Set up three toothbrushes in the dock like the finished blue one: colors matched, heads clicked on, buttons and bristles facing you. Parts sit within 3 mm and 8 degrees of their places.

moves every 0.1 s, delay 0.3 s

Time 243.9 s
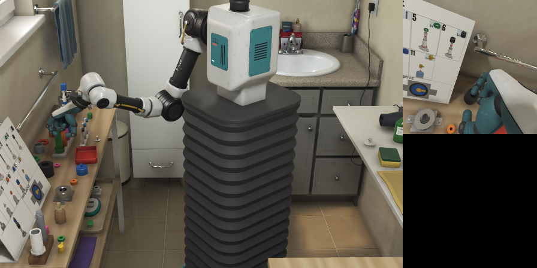C526 R380711664493597475403500526018t517524606i517570608m506544574r490540566l478539560e472696706

B532544538
B528537532
B522529526
B516521519
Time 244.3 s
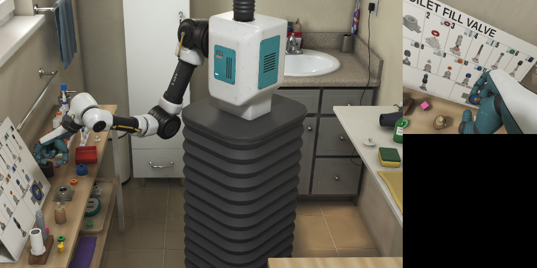C526 R385711611497597475401500511018t517524606i517570608m506544574r490540566l478539560e470696663

B510513512
hold
hold
R500500502500501500500 B500500500
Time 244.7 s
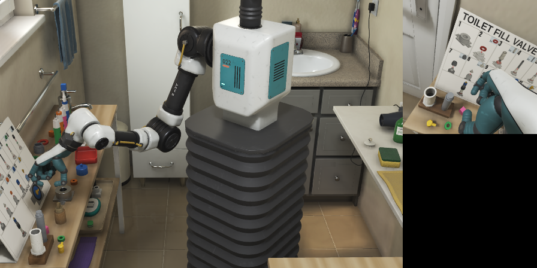C526 R390711587499597475400500505018t517524606i517570608m506544574r490540566l478539560e471696649

R502508501500505500500
R505517498500509500500
R506525499500514500500
R505531503500517500500
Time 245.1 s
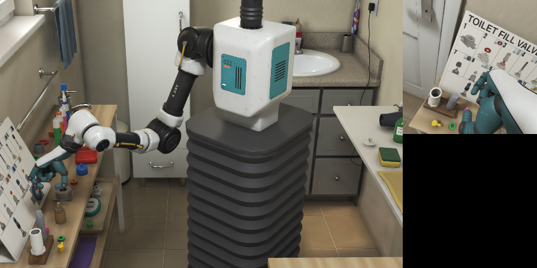C526 R391711586499597474400500504018t517524606i517570608m506544574r490540566l478539560e471696647

R505535505500519500500
R506535505500519501500
R506535505500519501500
R506535504500519500500
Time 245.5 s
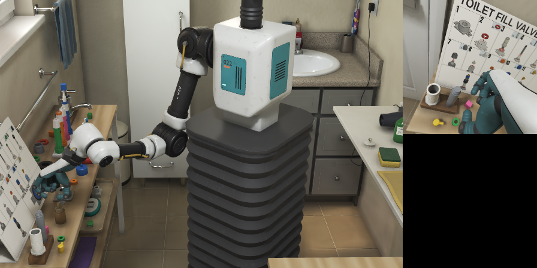C526 R392723586494597475403500526018t517524606i517570608m506544574r490540566l478539560e479698642

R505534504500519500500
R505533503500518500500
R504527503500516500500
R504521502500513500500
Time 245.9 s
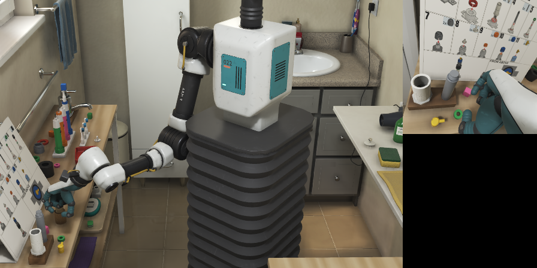C526 R394739588487597478415500553018t517524606i517570608m506544574r490540566l478539560e483699638

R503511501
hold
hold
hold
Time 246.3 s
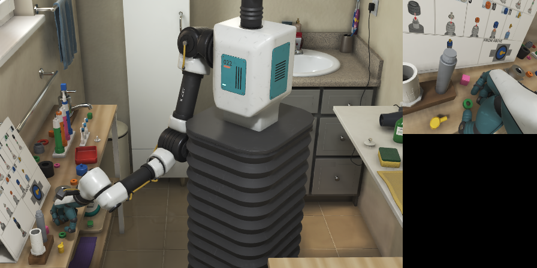C526 R395750590482597481427500569018t517524606i517570608m506544574r490540566l478539560e483698634

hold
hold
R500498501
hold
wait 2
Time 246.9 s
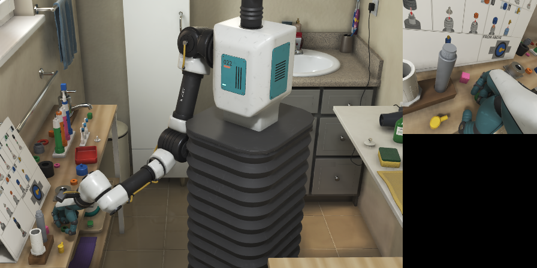C526 R395751590482597481428500569018t517524606i517570608m506544574r490540566l478539560e483698634

R508487503500509500500t500498500i500501500
R516474507500518500500
R523463510500524501500t500499500
R528458513500528500500
R526460512500527500500
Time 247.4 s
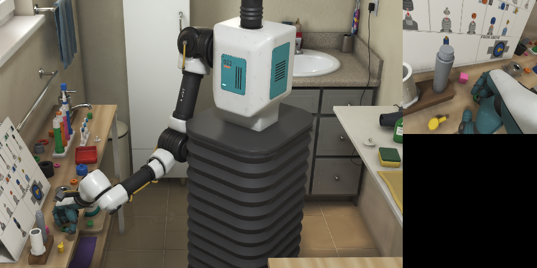C526 R396749591481597482432500573019t517523606i517571608m506544574r490540566l478539560e484698633

R520469509500521500500
R511482505500512500500
hold
R501498500501501499500
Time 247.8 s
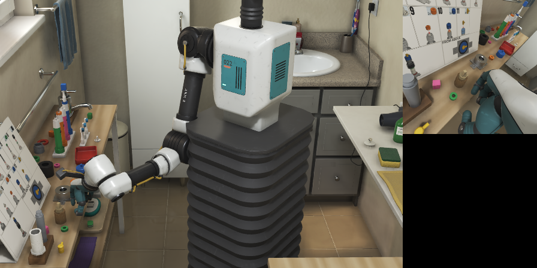C526 R406733596475596490463500593020t517523606i517571608m506544574r490540566l478539560e487697629

hold
hold
B501499500
B507493500
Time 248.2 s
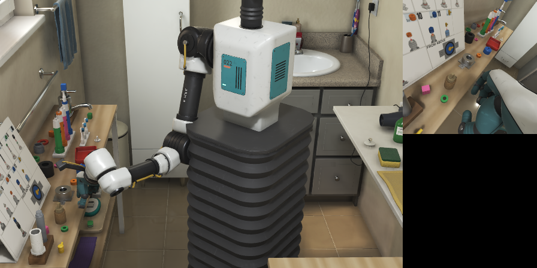C526 R408729597475597493473500596020t517523606i517571608m506544574r490540566l478539560e487697627

B517483500
R498500499500500500500 B526475500
B528473501
B522479501
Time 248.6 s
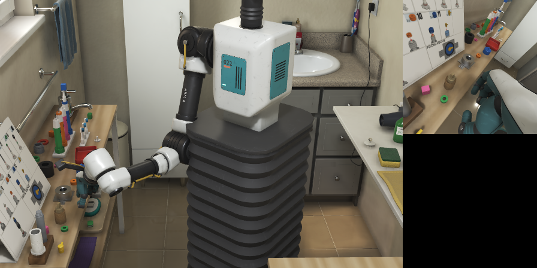C526 R407729597475596493473500596020t517523606i517571608m506544574r490540566l478539560e482697627

B511490500
R508495501
hold
hold
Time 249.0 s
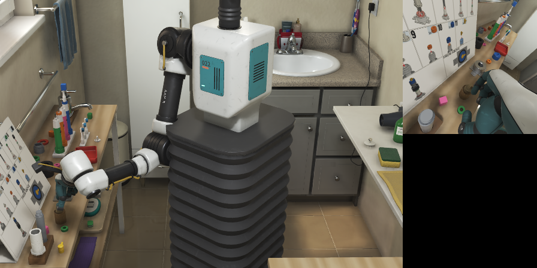C526 R391730595476597493473500596020t517523606i517571608m506544574r490540566l478539560e471697625

hold
hold
hold
hold
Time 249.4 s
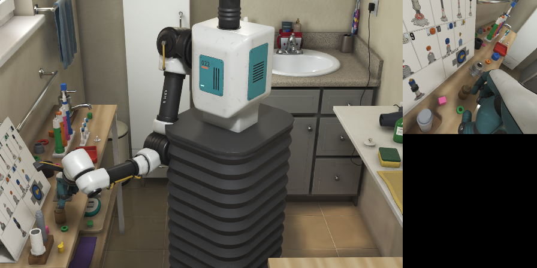C526 R394728595474596493473500596020t517523606i517571608m506544574r490540566l478539560e472697625

hold
hold
R504509503500508500500
R505523505500517500500
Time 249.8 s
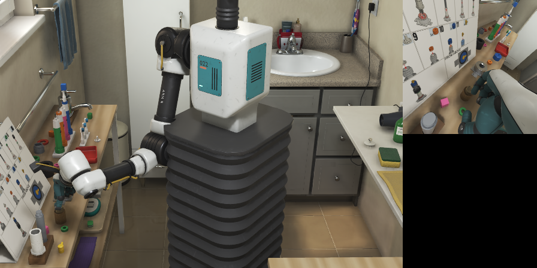C526 R391730595475597493473500596020t517523606i517571608m506544574r490540566l478539560e470697625

R507535507500524500500
R509540508500528500500
R509535508500526500500
R506526506500521500500
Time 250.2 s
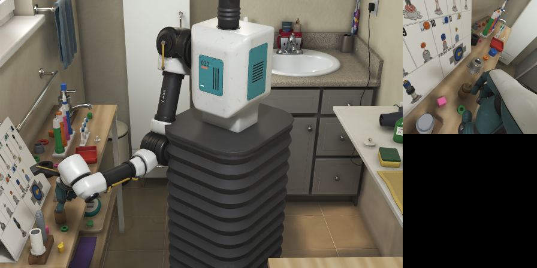C526 R393736597474597497489500599020t517523606i517571608m506544574r490540566l478539560e468696624

R504514503500512500500
hold
hold
hold
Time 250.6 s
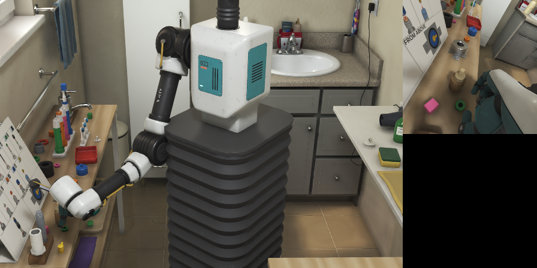C526 R396750600475597506522500598020t517523606i517571608m506544574r490540566l478539560e464694621

R497507501
R493516502
R492519502
R494516501
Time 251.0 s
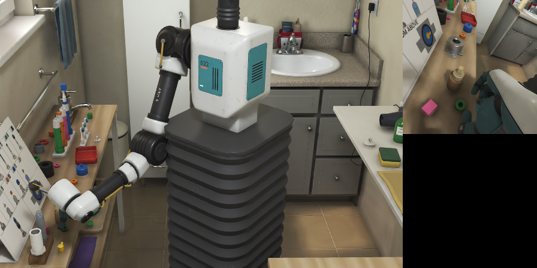C526 R396751600475597507525500597020t517523606i517571608m506544574r490540566l478539560e463694621

R497509500
R500502500499499500500
hold
hold
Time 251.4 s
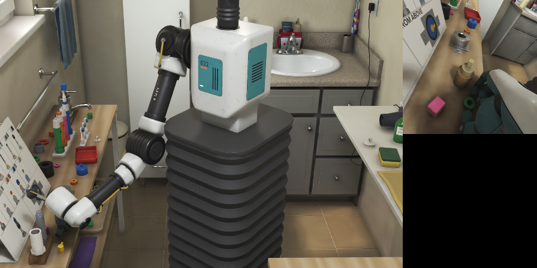C526 R393759601475597507525500597020t517523606i517571608m506544574r490540566l478539560e459692619

Rt500505500i500495500
hold
hold
Ri500495500
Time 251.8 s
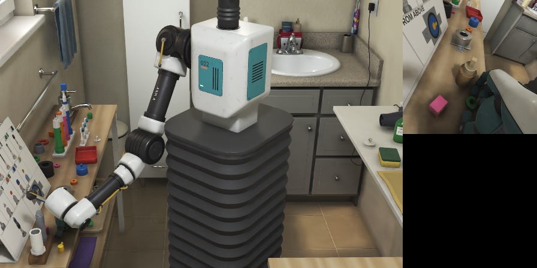C526 R393759601475597506524500597020t517523606i517571607m506544574r490540566l478539560e459692619

hold
Rt500502500i500495500
Rt500503500i500495500
Rt500500501i500499500
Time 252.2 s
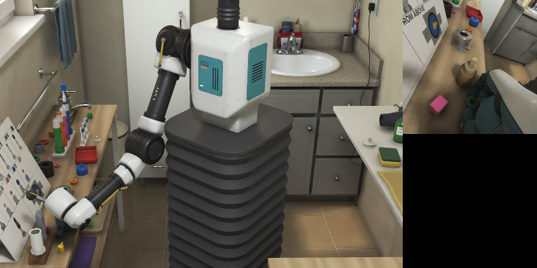C526 R393759601475597506524501597013t517527606i517566608m506544574r490540566l478539560e459692620

Rt500501500i500498499m500500499l500500499
Rt500504498i501496497m500500497r500500497l501500497
R502498500t500505498i501495497
R504486499500498500500m500500497r500500497l501501497
R506471498500496500500i501493498m500500497r500500497l501501497
